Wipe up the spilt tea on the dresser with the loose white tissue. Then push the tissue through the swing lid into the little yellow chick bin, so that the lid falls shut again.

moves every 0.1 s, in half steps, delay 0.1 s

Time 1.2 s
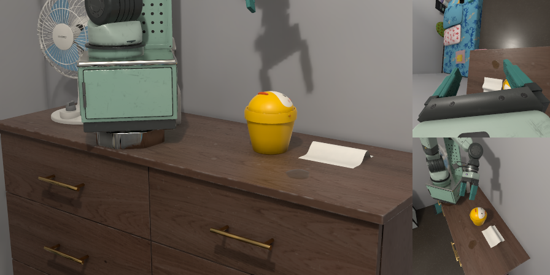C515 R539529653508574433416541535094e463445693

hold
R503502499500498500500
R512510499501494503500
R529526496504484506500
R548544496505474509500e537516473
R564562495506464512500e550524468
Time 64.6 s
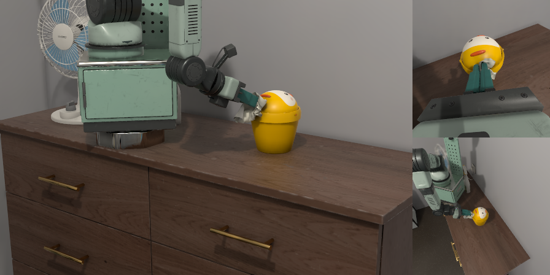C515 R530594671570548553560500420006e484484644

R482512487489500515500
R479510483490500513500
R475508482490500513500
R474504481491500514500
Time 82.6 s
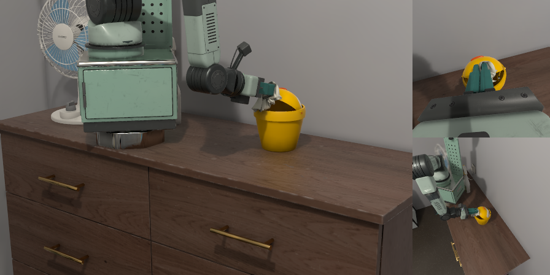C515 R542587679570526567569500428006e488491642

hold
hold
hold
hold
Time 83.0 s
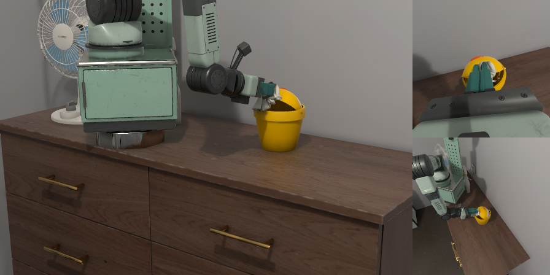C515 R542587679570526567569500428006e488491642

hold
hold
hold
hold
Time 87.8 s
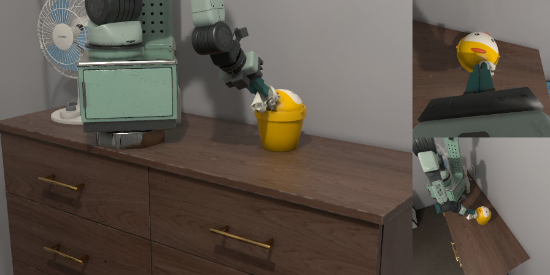C515 R537588672555568548582467453005e488470661

R493510492507528528500
R492510494505526527500e510488527
R494510495505528527500e511488527
R494510495506528525500e509492524
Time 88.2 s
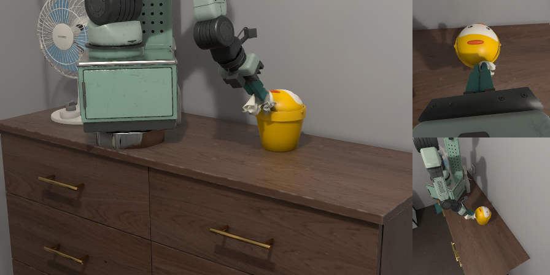C515 R535591670550576541575485436005e489468666

R492508494505530527500
R494510495505528527500
R494510495506528525500
R495510497506528525500
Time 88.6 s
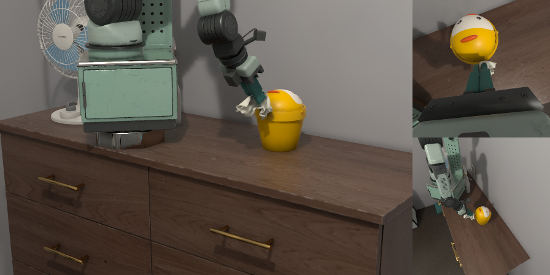C515 R534593669543584534562500421005e491466670

R496510500504530524500
R496510498503530526500
R496510498503530526500
R501510503502530523500
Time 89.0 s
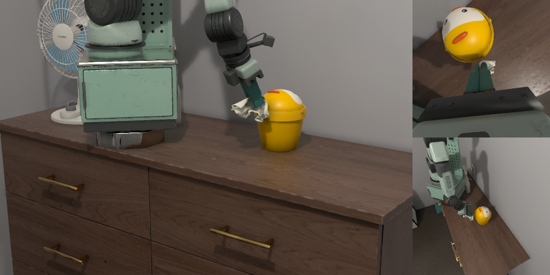C515 R533595669534589529543513411005e494466675

R501512507500532522500
R504512511500532522500
R506510510499534522500
R510510511497532521500
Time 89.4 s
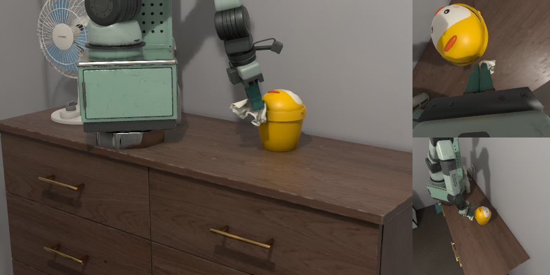C515 R533597670525594523520518404005e498467682

R507510512499526517500
R505508509498520513500
R503504504499512506500
hold
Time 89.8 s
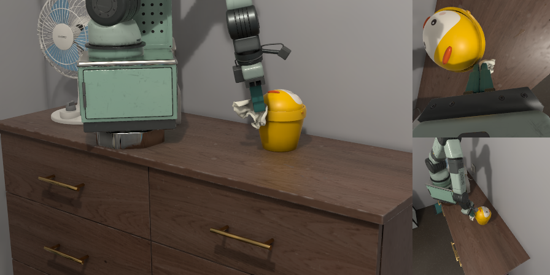C515 R535599672519597518501518402005e502468689

hold
hold
hold
hold
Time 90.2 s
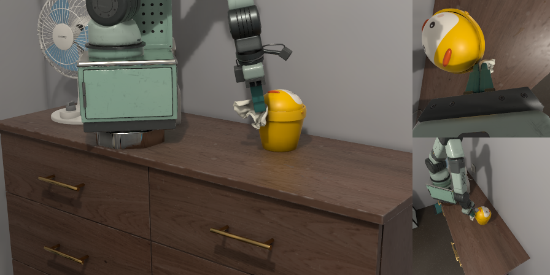C515 R535599672519597518500518402005e502468689

hold
hold
hold
hold
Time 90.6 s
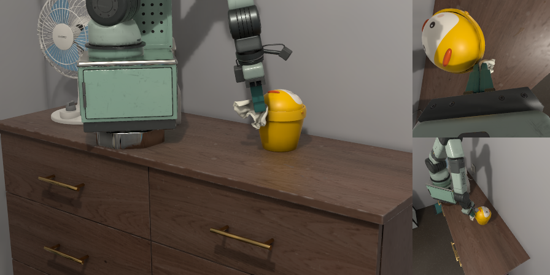C515 R535599672519597518500518402005e502468689

hold
hold
hold
hold
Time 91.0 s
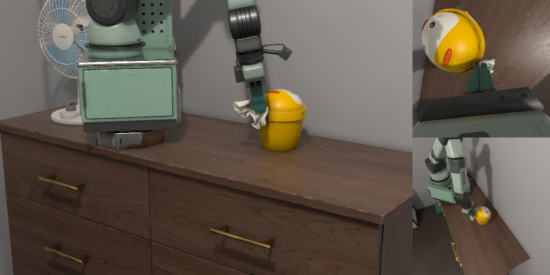C515 R535599672519597518500518402005e502468689

hold
hold
hold
hold
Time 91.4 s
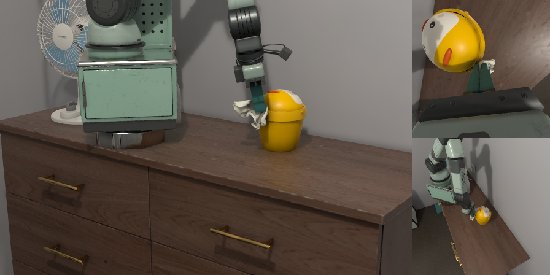C515 R535599672519597518500518402005e502468689

hold
hold
hold
hold
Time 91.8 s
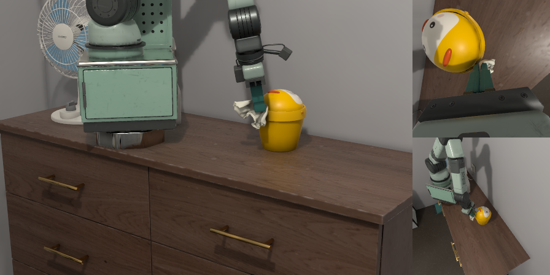C515 R535599672519597518500518402005e502468689

hold
hold
hold
hold
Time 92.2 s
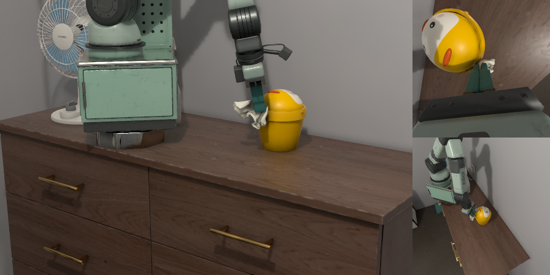C515 R535599672519597518500518402005e502468689

hold
hold
R505500503500492500500
R510498502500484500500
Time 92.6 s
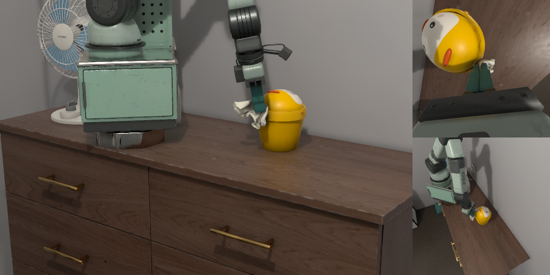C515 R535599672519597518500518402005e502468689

R512492503500486500500
R511482505
R515476511504498497500
R516474514507498494500
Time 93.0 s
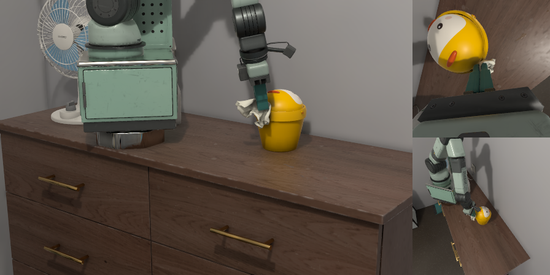C515 R537596673517597519508518402005e502467691

R519474516511500492500
R520478518514500489500
R516484518518498484500
R511490514524498478500
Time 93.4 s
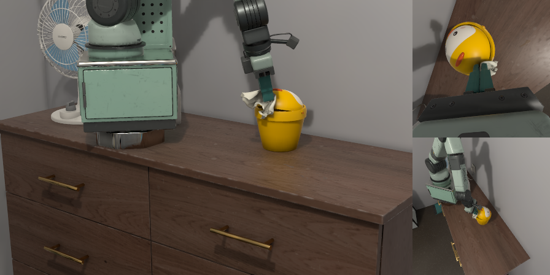C515 R541591677523593527510525404005e499465688

R507494508526496473500e489512439
R505496504527496471500
R504496502527494471500
R504496502525492470500
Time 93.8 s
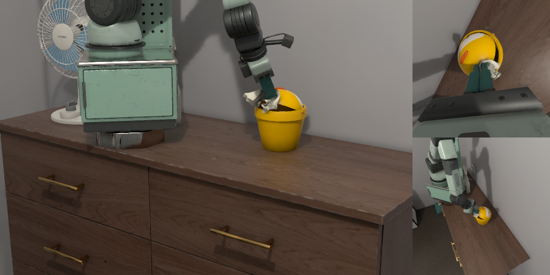C515 R543590678539581544519539410005e497468675

R504496502523490466500
R503496504519488465500
R503496504514486465500
R503496504510486465500
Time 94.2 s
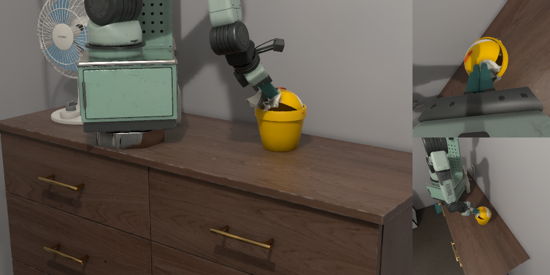C515 R543589679551563558535546419005e496476663

R504498502508486464500
R503498504506484463500
R503496504502484463500
R505496504497486463500e500532471
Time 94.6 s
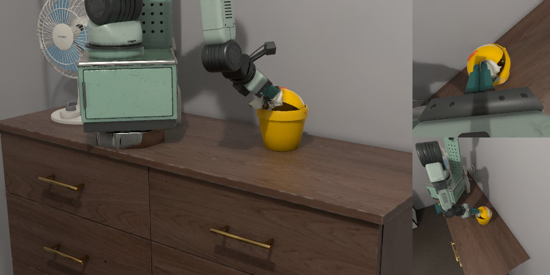C515 R544589680559546567555538426005e495483654

R504496506495488464500e502530477
R504498506493488463500
R505498504491486463500
R503498504490488464500
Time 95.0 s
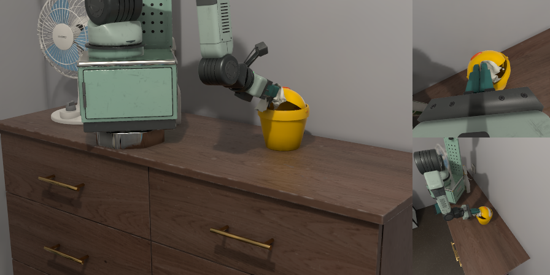C515 R545588681563533571569519430005e495489649

R503496504492490470500
R503498504493494477500
hold
hold
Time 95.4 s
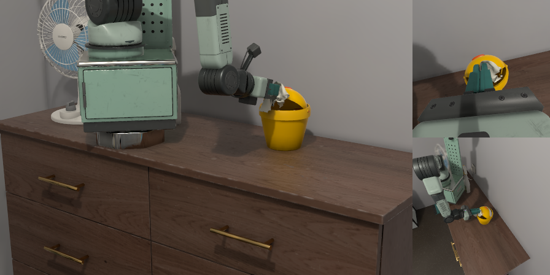C515 R545587681564524573575500434005e494493646

hold
hold
hold
hold
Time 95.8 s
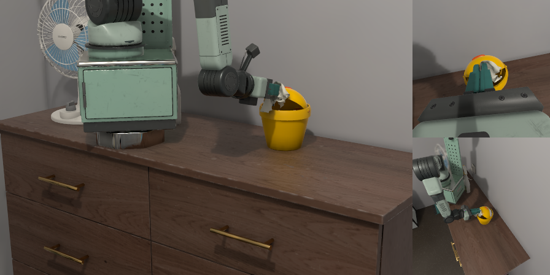C515 R545587681564524573575500434005e494493646

hold
hold
hold
hold
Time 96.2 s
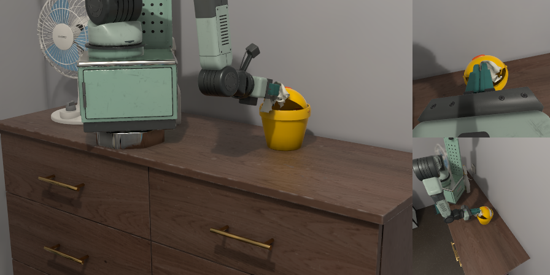C515 R545587681564524573575500434005e494493646

hold
hold
hold
R506494507
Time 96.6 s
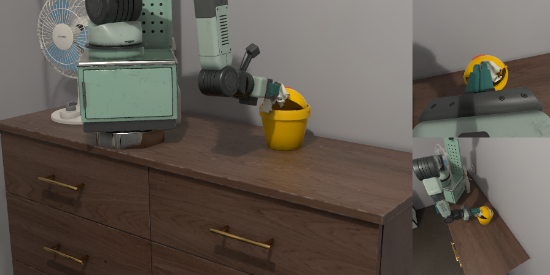C515 R545587681564524573575500434005e494493646

R511488514
R511486519
R511490514503502504500
R509494509508506511500
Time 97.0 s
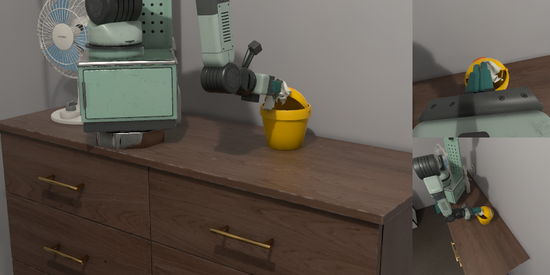C515 R547585684564524573575501434005e495491648

R505498503516508517500
R504500500521512521500
R503500499522512524500
R503500499523512526500
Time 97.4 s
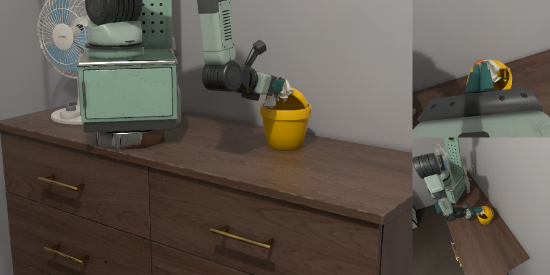C515 R548585685566524571569518430005e495491648

R504500497524512525500
R504502497524512525500e505500504
R503502499524512525500
R503502499523510526500
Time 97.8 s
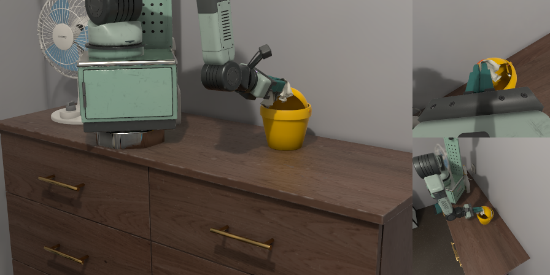C515 R549585684567524570558541430005e496491648

R504502497524508525500
R504500497519506520500
R501500498516506514500
R500500500507504508500
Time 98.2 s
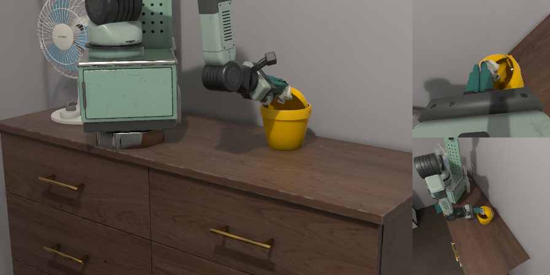C515 R550585684567524570546560435005e496491648

hold
hold
hold
hold
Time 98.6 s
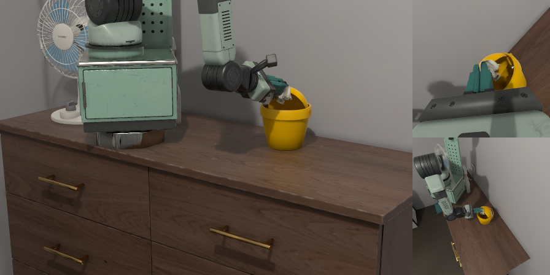C515 R549585684568524570544562435005e496491648

hold
hold
hold
hold
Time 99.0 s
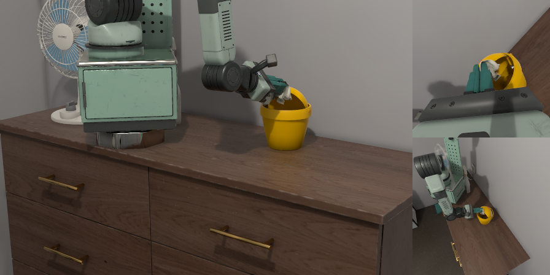C515 R549585684568524570544562435005e496491648

hold
hold
hold
hold
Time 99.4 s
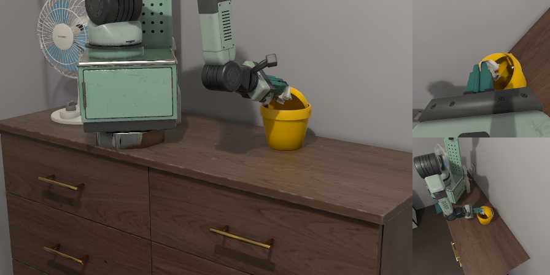C515 R549585684568524570544562435005e496491648

hold
R500500500503490499500
R500500500504478497500
R499500502505470494500
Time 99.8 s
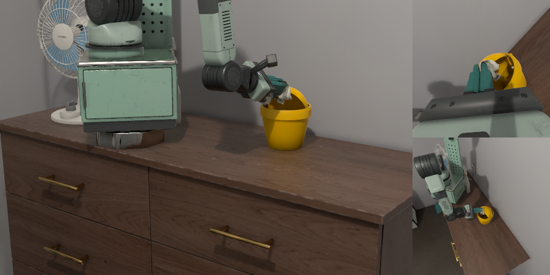C515 R550585684565523573547562438005e496492648

R501500503506466492500
R501500503507464490500
R499500502505462489500
R499502502502464486500
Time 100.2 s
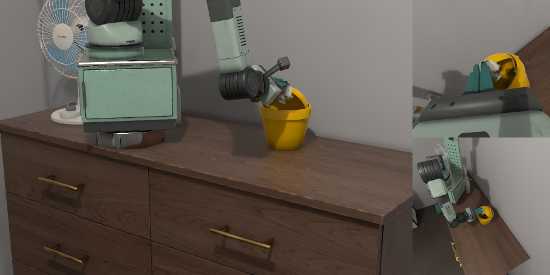C515 R550585684546517587565561454005e500499647

R499504502500466482500
R499510502494476475500e516528503
R498514499488486470500
R498516499485492466500
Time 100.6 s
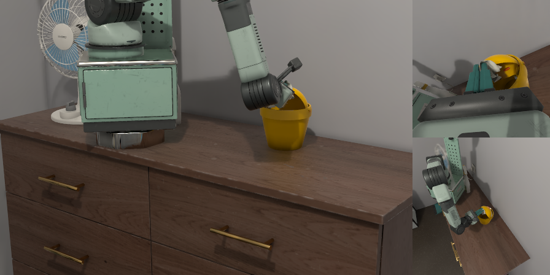C515 R549587684530513595581550468005e503505647

R498518499484494464500
R498518499483494465500
R501516498480496466500
R502514496477496469500
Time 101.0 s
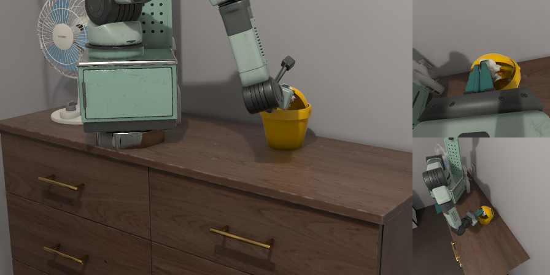C515 R549590684529517594591524468005e502506646

R502516496476498471500
R502518496477502478500
R504516497481506489500
R501510498488504497500
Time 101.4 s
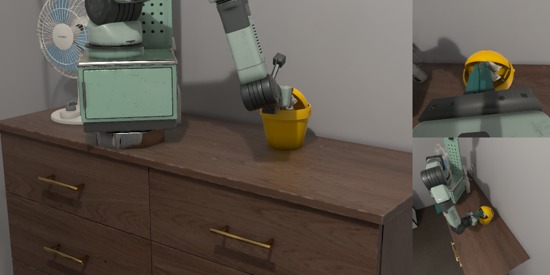C515 R549593683533526591594502465005e501503646

hold
hold
hold
hold
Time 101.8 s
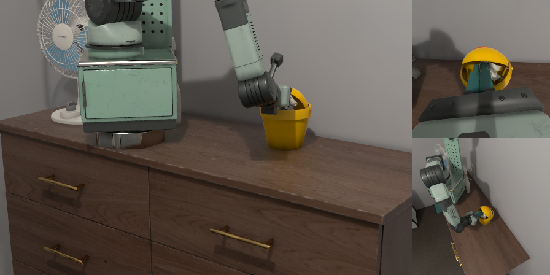C515 R549594683534530589593500464005e501502646

hold
hold
R501506503491504505500
R503512508481508508500
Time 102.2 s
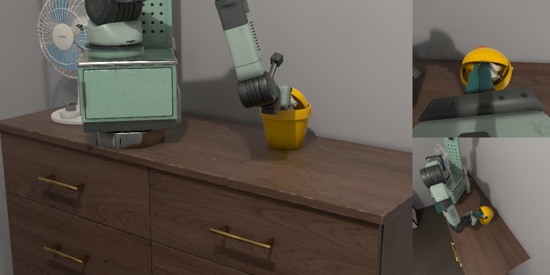C515 R549595683534530589593500464005e501501647

R503516512473510511500
R503520512467510513500
R506524516466514515500e514450551
R509526522467516518500
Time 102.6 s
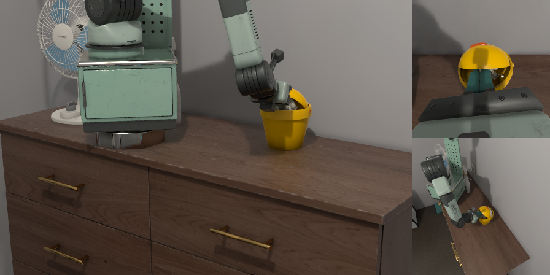C515 R550598686537550579590500457005e502492654

R510528525467516518500
R509528522467514518500
R508524517473512516500
R507518514479508512500
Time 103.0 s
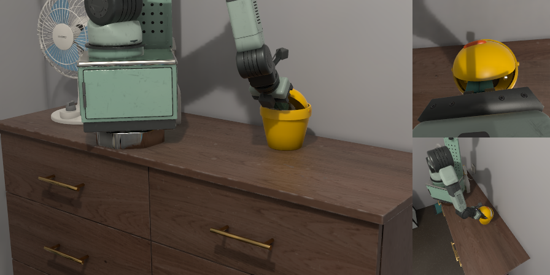C515 R552604690537570561585500448005e506485665

R504510506
R501504503496502503500
hold
R500500500500500500500
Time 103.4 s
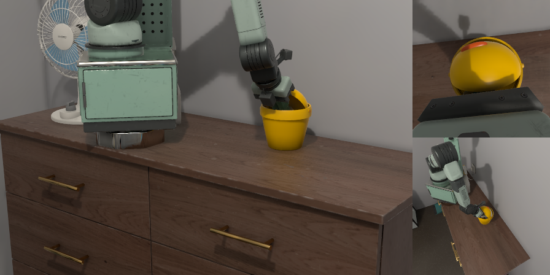C515 R553606691536576555584500445005e507484668

hold
hold
hold
hold
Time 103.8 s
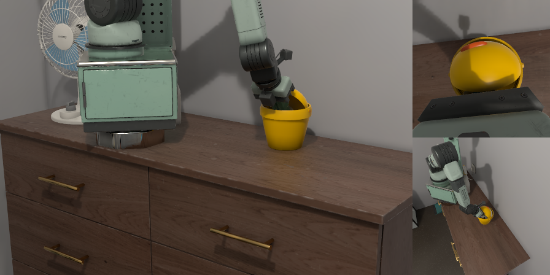C515 R553606691536576555584500445005e507484668

hold
hold
hold
hold
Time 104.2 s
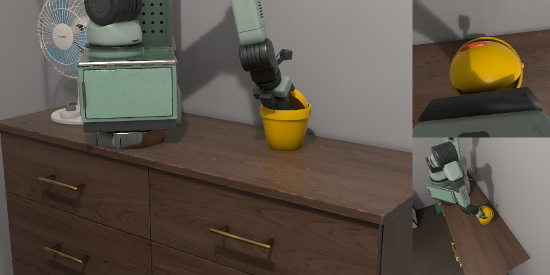C515 R553606691536576555584500445005e507484668

hold
hold
hold
hold
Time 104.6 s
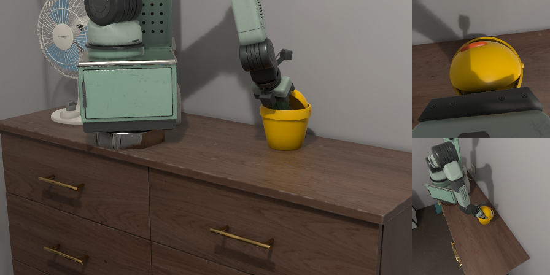C515 R553606691536576555584500445005e507484668

R500500500500500500534
hold
hold
hold
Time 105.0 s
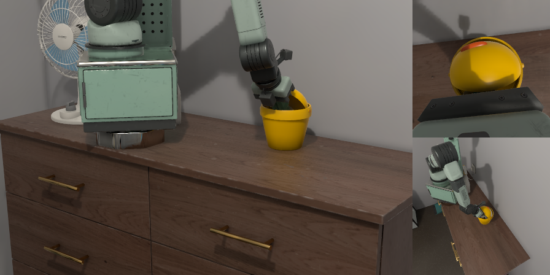C515 R553606691536575555584500445018e507484668

hold
hold
R499500497496500503500
R497500492488500507500
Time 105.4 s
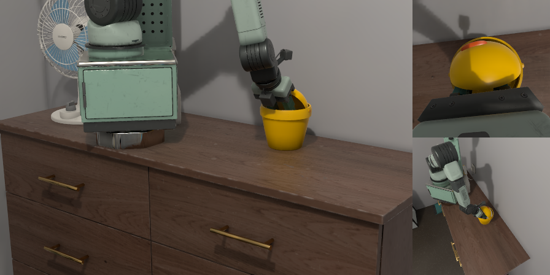C515 R553606691536576555584500445039e507484668

R493500486481502513500
R489502481474502517500
R488502479471502519494
R490502480470502521500
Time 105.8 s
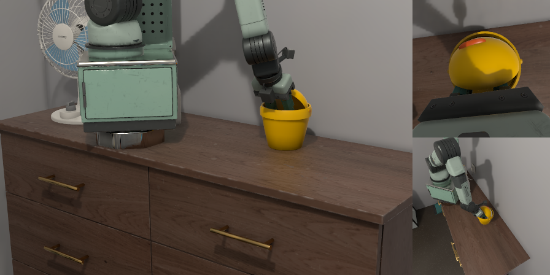C515 R551606688528586543583500445039e508479677

R490502480470504521490
R490504480470502521500
R492502481468502520492
R492502481468502520500
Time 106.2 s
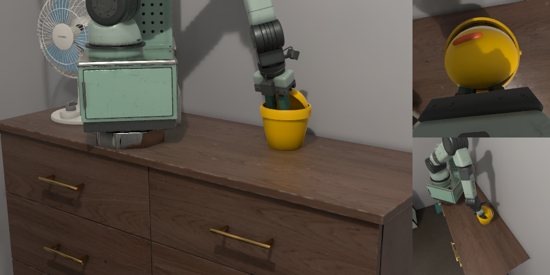C515 R549607684515596523582501443019e511477694

R490502484474500518496
R491502487480500515500
R494502490487500509500
R497500496493500506500
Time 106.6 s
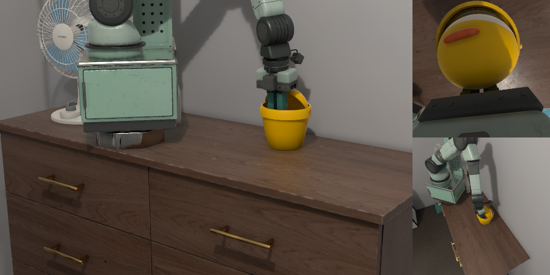C515 R547607681504600506582500443014e514479707

hold
R500500500
hold
R495500497500502500500
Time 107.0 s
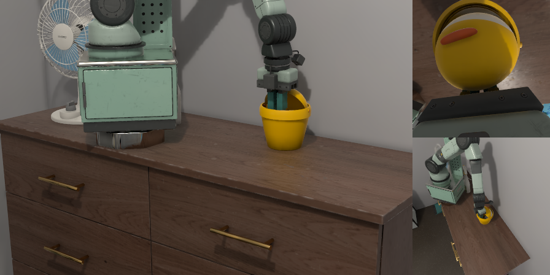C515 R547607680503600504582500443014e515479709

R486500491500506500500
R480500486500510500500
R478500485500512500500
R477500487500512500500
